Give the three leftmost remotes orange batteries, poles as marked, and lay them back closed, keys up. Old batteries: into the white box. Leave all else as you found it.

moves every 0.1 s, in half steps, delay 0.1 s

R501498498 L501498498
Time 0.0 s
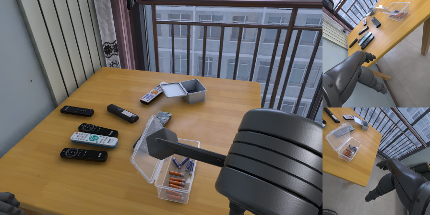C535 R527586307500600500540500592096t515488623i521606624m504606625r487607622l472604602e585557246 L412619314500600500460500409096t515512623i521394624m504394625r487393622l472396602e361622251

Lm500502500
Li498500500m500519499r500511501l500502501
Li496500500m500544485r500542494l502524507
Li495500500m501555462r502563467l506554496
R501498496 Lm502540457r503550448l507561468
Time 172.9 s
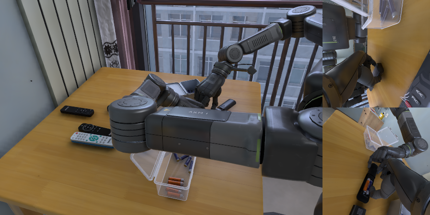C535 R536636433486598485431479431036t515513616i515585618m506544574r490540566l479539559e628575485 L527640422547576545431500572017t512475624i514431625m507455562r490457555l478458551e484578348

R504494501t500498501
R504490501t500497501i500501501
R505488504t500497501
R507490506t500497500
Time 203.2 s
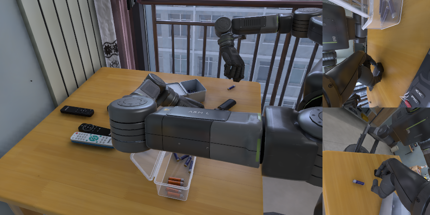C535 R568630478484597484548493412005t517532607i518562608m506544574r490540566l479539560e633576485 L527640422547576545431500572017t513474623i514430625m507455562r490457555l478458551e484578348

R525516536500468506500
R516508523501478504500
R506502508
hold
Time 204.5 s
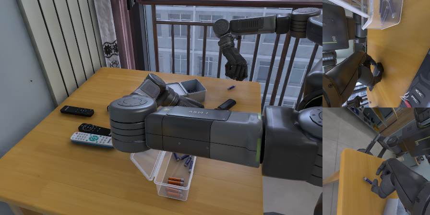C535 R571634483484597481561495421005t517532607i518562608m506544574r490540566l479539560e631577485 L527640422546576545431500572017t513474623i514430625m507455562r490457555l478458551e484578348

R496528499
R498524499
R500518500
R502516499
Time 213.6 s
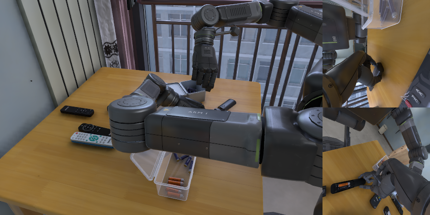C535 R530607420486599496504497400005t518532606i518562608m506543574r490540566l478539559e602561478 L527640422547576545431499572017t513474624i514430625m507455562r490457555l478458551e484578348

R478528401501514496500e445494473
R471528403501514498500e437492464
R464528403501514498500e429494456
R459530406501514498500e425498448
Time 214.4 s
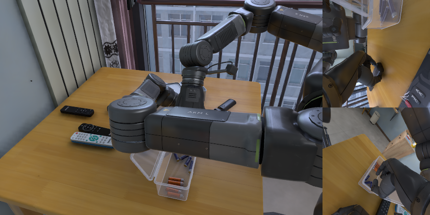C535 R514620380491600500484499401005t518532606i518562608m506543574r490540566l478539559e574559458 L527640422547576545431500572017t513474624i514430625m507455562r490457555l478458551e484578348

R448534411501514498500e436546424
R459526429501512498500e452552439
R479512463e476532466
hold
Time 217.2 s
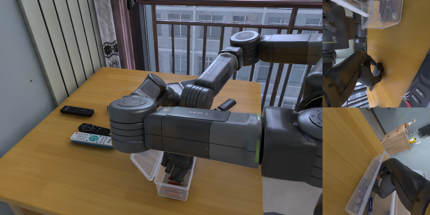C535 R505641368473596506478500403005t518532606i518561608m506543574r490540566l478539559e568583450 L527640422547576545431499572017t513474624i514430625m507455562r490457555l478458551e484578349

R507504519
R507504519
R507502519
R507500519
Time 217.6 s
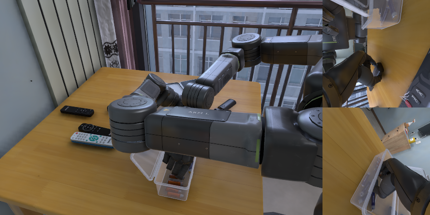C535 R506642372474596506478500403005t518532606i518561608m506543574r490540566l478539559e570586452 L527640422547576545431499572017t513474624i514430625m507455562r490457555l478458551e484578348

R505492512
R503482503
R500464494498500493500
R496450484496500484500
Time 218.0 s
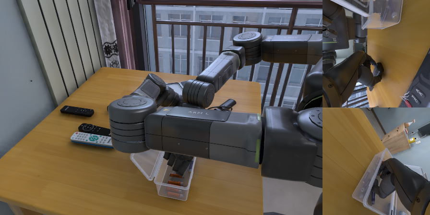C535 R507640373474596506478500402005t518532606i518562608m506543574r490540566l478539559e572585454 L527640422547576545431500572017t513474624i514430625m507455562r490457555l478458551e484578348

R491448471494500476500
R492458462494500469500
R497474474494500478500
R501488490
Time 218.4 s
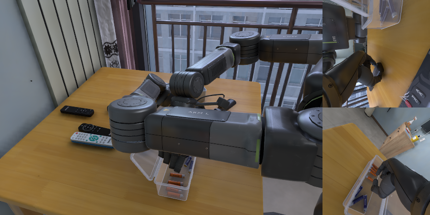C535 R506631367492600502478500402005t518532606i518562608m506543574r490540566l478539559e566582448 L527640422547576545431499572017t513474624i514430625m507455562r490457555l478458551e484578348

hold
hold
hold
hold
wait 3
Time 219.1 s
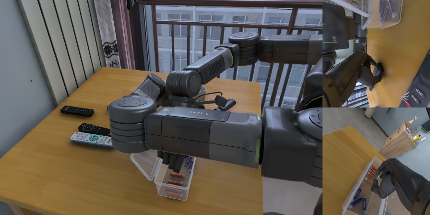C535 R506630367493600501478500403005t518532606i518562608m506543574r490540566l478539559e565582446 L527640422547576545431499572017t513474624i514430625m507455562r490457555l478458551e484578349

R501510502500500515500
R499522502501498527500
R502534501500498531500
R502536501499498527500
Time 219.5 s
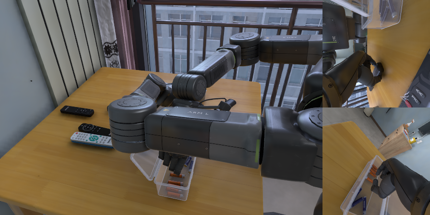C535 R505633367481598502479497402005t518532606i518562608m506543574r490540566l478539559e567583448 L527640422547576545431499572017t513474624i514430625m507455562r490457555l478458551e484578349

R502536501498500516500e515544506
R502532501e511542499
R503524503
R504512507
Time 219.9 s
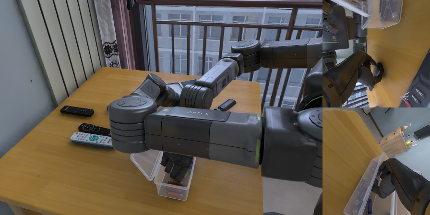C535 R505641367472596500479494402005t518532606i518562608m506543574r490540566l478539559e570591450 L527640422547576545431499572017t513474624i514430625m507455562r490457555l478458551e484578348

R505504512
R505502512
R505504512
R506504510
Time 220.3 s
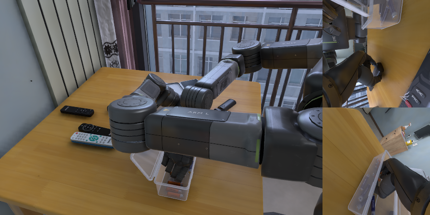C535 R505642369472596501479495402005t518532606i518562608m506543574r490540566l478539559e571592451 L527640422547576545431499572017t513474624i514430625m507455562r490457555l478458551e484578348

R506506510
R504504509
R503502505
R503502503
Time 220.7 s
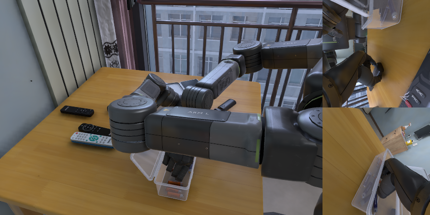C535 R506643370472596500479494402005t518532606i518562608m506543574r490540566l478539559e573593453 L527640422547576545431499572017t513474624i514430625m507455562r490457555l478458551e484578348

Rt500502501i500497500
Rt500504501i501495500
hold
R501502502t500503500i500495500
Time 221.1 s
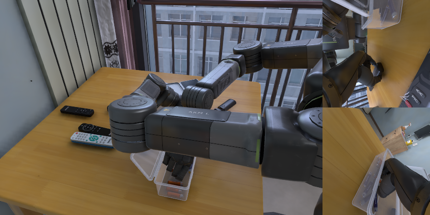C535 R506643371472596500479494402000t517535606i519558608m506543574r490540566l478539559e573593453 L527640422547576545431499572017t513474624i514430625m507455562r490457555l478458551e484578348

Rt501498500i500499500
Rt501500499i501498499m500500498r500500499l501500499
Rt501501498i501497498m500500497r500500497l501500497
Rt500503499m500500497
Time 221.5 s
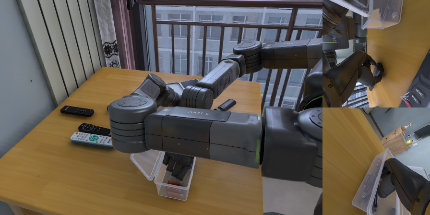C535 R506643371472596500479494402000t518535606i519557607m506544573r490540565l479539559e573593453 L527640422547576545431499572017t513474624i514430625m507455562r490457555l478458551e484578348

Ri500497499m500500497r500500497l501500497
Rm500500497r500500497l500500498
Rm500500497l500500498
Rm500500497r500500497l500501498
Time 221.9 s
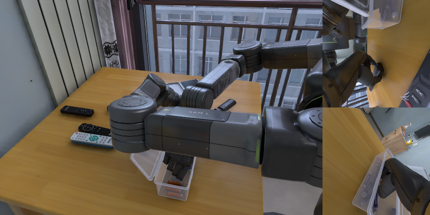C535 R506644371472596500479494402000t517535605i519556607m506544569r490540561l479539555e573593453 L527640422547576545431499572017t513474624i514430625m507455562r490457555l478458551e484578348

R502496501
R502490501m500500497r500501498l500501498
R502484501
R502480501t500502500i500498500m500501499r500502500l500501500
R501470502m500500501l500500501
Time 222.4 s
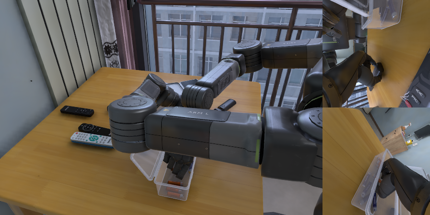C535 R506642371472596501479494402000t517535606i519556607m506544565r490541558l478540553e573592453 L527640422547576545431500572017t513474624i514430625m507455562r490457555l478458551e484578349

R501454502m500500502r500501501
R502436501i501497499l501499501
R502424499
R502434501
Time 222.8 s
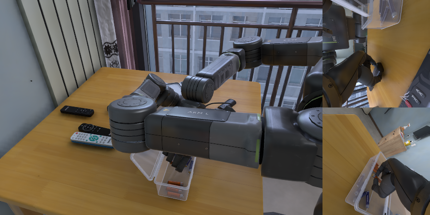C535 R506632371472596501479495402000t517535607i519556608m506544567r490542559l479540554e572586454 L527640422547576545431499572017t513474624i514430625m507455562r490457555l478458551e484578349

R504464501
hold
hold
hold
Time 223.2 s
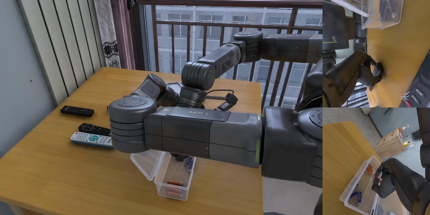C535 R506625371472596501479495402000t517535607i519556608m506544567r490542560l479540554e571584454 L527640422547576545431500572017t513474624i514430625m507455562r490457555l478458551e484578348

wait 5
R518472532501486498500
R536448566500472494500
R545432587498466493500e539478548
R545436585498466491500e534478541
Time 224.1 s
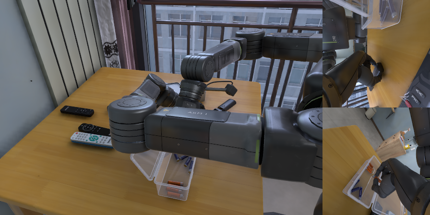C535 R510619379475597497491495401000t517535607i519556608m506544567r490542560l479540554e577581461 L527640422547576545431499572017t513474624i514430625m507455562r490457555l478458551e484578349

R546436583500464492500t501503498i500497498r500500501e530478533
R546442583501464490500t501504498r499500500e526482526
R546454583501464490500i500496498m500500499l500501500e525484521
R545468585503464490500t501505498r500500498l500501499
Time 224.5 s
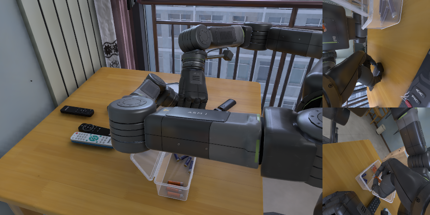C535 R518609393481598493512495401000t518535606i519556608m506544567r490542560l479540554e581578466 L527640422547576545431499572017t513474624i514430625m507455562r490457555l478458551e484578348

R547482587502462492500m500501498
R548498588503462490500l500500499
R548514588505462491500r500501499l500500499
R548528588505462491500e524504517
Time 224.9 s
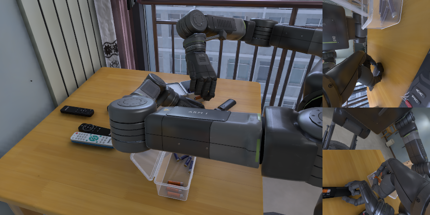C535 R527605411488599490536495407000t518536606i519556608m507545565r490542558l479541553e587578470 L527640422547576545431499572017t513474624i514430625m507455562r490457555l478458551e484578348

R548538588505462491500e524502517
R547544587507464491500e526488518
R543548576506468493500e525478515
R537552562504472495500e520472512
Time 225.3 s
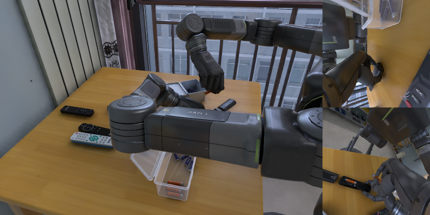C535 R537613428497600491559495419000t518536606i518556608m507545565r490543558l478541552e592578474 L527640422547576545431500572017t513474624i514430625m507455562r490457555l478458551e484578348

R525558544503482497500e511484507
R515562527503490497500e503506503
R508564510t500503499e498524499
R503560503t500502499i500497498m500499501r500499501l500500501
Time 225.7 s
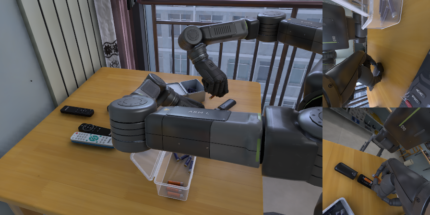C535 R543624438501600493569495428000t518536606i518556608m507545565r490543558l478541552e595575476 L527640422547576545431499572017t513474624i514430625m507455562r490457555l478458551e484578348

R502540501
Rm500499502r500499502l501500502
hold
hold
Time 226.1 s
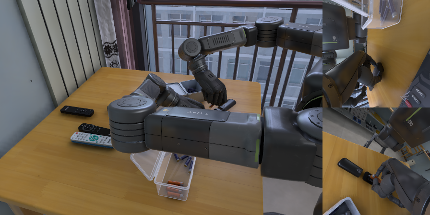C535 R543633439501600493570494429000t518535607i519556608m507544567r490541559l479541554e595579475 L527640422547576545431499572017t513474624i514430625m507455562r490457555l478458551e484578348

hold
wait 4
R512498526497500503500
R523500554494500507500
R528500570492500508500
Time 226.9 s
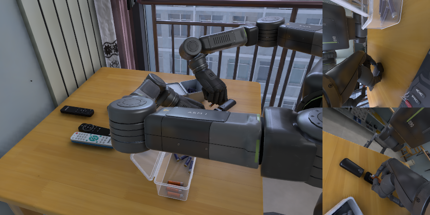C535 R544633442500600492570495429000t518535607i519556608m507544567r490541560l479541554e596579476 L527640422547576545431499572017t513474624i514430625m507455562r490457555l478458551e484578348

R529500568492500508500e545498518
R527500568493500509500e541494515
R527500568493500509500e539496515
R527500568492500508500e536502512
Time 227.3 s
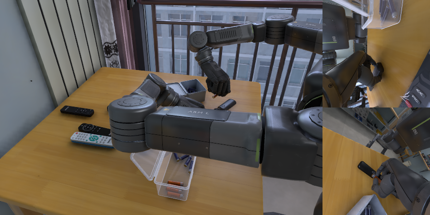C535 R549633456494599487570495429000t518535607i519556608m507544567r490541560l479541554e606579480 L527640422547576545431499572017t513474624i514430625m507455562r490457555l478458551e484578348

R527500568492500508500e528502510
R527498568494502507500
R526502563494502507500
R519506545495500505500
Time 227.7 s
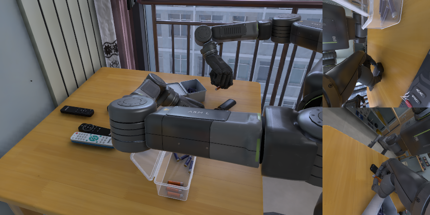C535 R554633470488598481570495429000t518535607i519556608m507544567r490541560l479541554e613579482 L527640422547576545431499572017t513474624i514430625m507455562r490457555l478458551e484578348

R510514524
R501518504
R497518497502500501500
R492514490
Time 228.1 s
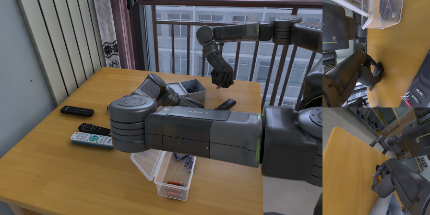C535 R556636474487597479570494429000t518535607i519556608m507544567r490541560l479541554e615581483 L527640422547576545431499572017t513474624i514430625m507455562r490457555l478458551e484578348

R489512487
R487512486
R489514489
R492516492
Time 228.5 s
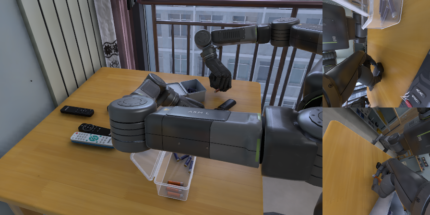C535 R553639472487597480570495429000t518535607i519556608m507544567r490541560l479541554e613583482 L527640422547576545431499572017t513474624i514430625m507455562r490457555l478458551e484578348

R496518493
R497518495
R499516496
hold
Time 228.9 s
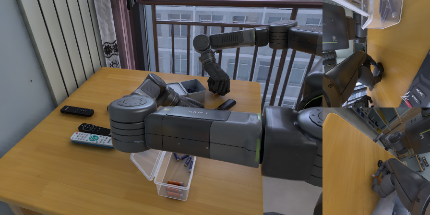C535 R552643470487597480570495429000t518535607i519556608m507544567r490541560l479541554e611585481 L527640422547576545431499572017t513474624i514430625m507455562r490457555l478458551e484578348

Rt500502499i500498499m500500501
R500500500t500501500i500499500
Rt500499500i500501500m500500499
Rt500498500i500501500m500500499
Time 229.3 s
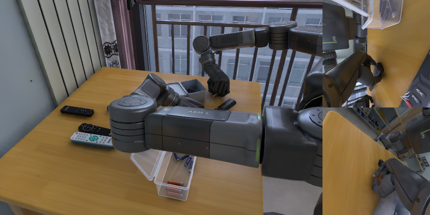C535 R552644470487597480570495429000t517535606i519556608m507543568r490541560l479541554e611585481 L527640422547576545431499572017t513474624i514430625m507455562r490457555l478458551e484578348

Rt500498500i500502500 Lt506461483
Rt500497500i499503500
Rt500496500i499504500
Ri499504500
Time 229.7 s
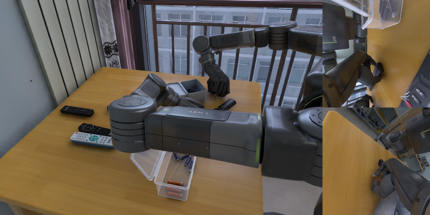C535 R552644470487597480570495429005t517532606i518559608m507543567r490541560l479541554e611585481 L527640422547576545431500572017t513474623i514430625m507455562r490457555l478458551e484578348

Rt500497501
R507498504i500501500e503494503
R512498509i500499500e507492504
R515500512
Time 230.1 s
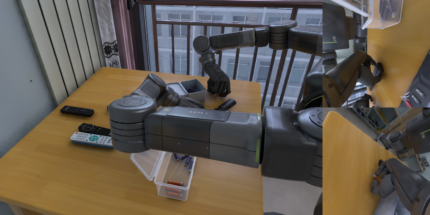C535 R552644471487597480570495429008t517529606i518562608m507543567r490541560l479541554e611585481 L527640422547576545431500572017t513474623i514430625m507455562r490457555l478458551e484578348

R513500512t501500501
R509500507
hold
R502500501
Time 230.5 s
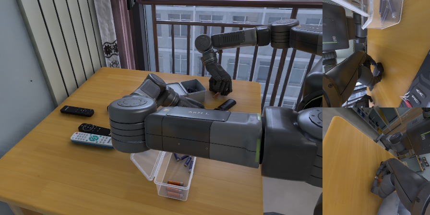C535 R554644473486597480570495429007t517530607i518561608m507543567r490541560l479541554e613584482 L527640422547576545431500572017t513474623i514430625m507455562r490457555l478458551e484578348

Rt501505500i501495500m500500508r500499506l500498505
hold
Rt500505500i500495500l500499504
Rt500503500i500495500
Rt500499499i500499499
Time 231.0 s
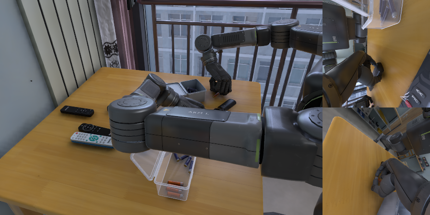C535 R554644473487597480570495429001t517534607i519556608m507543574r490540566l479539559e613584482 L527640422547576545431500572017t513474623i514430625m507455562r490457555l478458551e484578348

Rt501501498i501497498m500500497r500500498l500501498
Rt501502498r500500497l501500497
Rt501504499i501497499m500500497l501500497
Rt500503499i500496499m500500497r500500497l501500498
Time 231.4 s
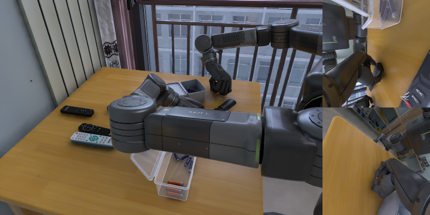C535 R554644473487597480570495429000t518534606i519555607m507543572r490540564l479539557e613584482 L527640422547576545431500572017t513474623i514430625m507455562r490457555l478458551e484578348

Rt500503499m500500497r500500497l500500498
Rm500500497l500500498
Ri501496498m500500497r500500497l500500498
R502494499
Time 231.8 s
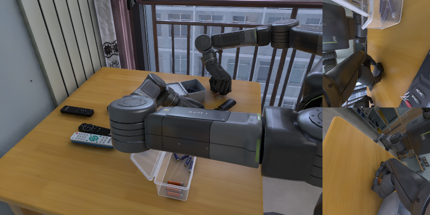C535 R554644473487597480570495429000t518534606i519555608m507544568r491540561l479539555e613584482 L527640422547576545431500572017t513474623i514430625m507455562r490457555l478458551e484578348

R502486499m500500497r499501498l500501498
R500480500m500501498
R500478500t500502499i500497498m500501499r499502500l500501500
R500468500m500500501r500501501
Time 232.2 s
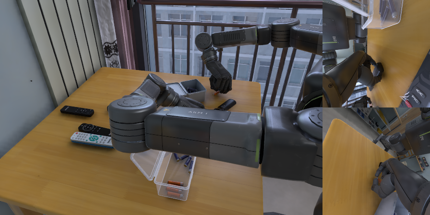C535 R554641473486597480570495429000t518534606i519555608m507544565r490541558l479540553e613583482 L527640422547576545431500572017t513474623i514430625m507455562r490457555l478458551e484578348

R502456501m500500502l500500501
R502444501r500500501
R502444499e501474502
R501460498e499480502
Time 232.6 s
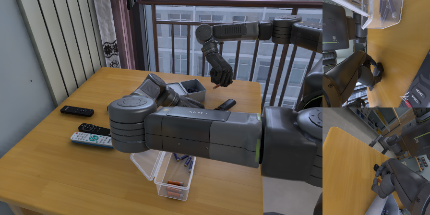C535 R554632473486597480570495429000t518534606i519555608m507544567r490542560l478540554e614580483 L527640422547576545431500572017t513474623i514430625m507455562r490457555l478458551e484578348

Re498490499
R502500499498500499500
hold
hold
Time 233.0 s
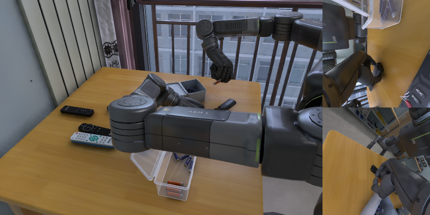C535 R554629473487597479570494429000t518534606i519555608m507544567r490542560l478540554e614578483 L527640422547576545431500572017t513474623i514430625m507455562r490457555l478458551e484578348

R500498500
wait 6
R501500498
hold
hold
hold
